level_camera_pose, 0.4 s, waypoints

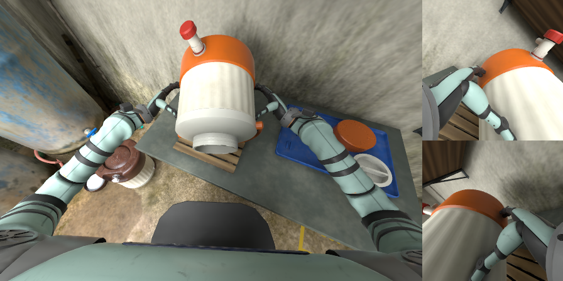R 128 333 343, -100 1 9, 9 0 100, 81, tips 12 -32 88, 17 111 89, 3 111 90. L -97 334 351, 100 1 1, 1 0 -100, 81, tips 11 32 88, 17 -111 89, 3 -113 89. Base. Camera 1340, -1 87 50, 100 1 0
R532583336400501509509500600081t500500500i500500500m500500500 L476583338600501501501500400081t500500500i500500500m500500500 B500500500

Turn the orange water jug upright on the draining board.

R529583336401503510511545589080t504504504i503494504m503494504 L478584338600503502503456411081t506496504i502502502m503512507
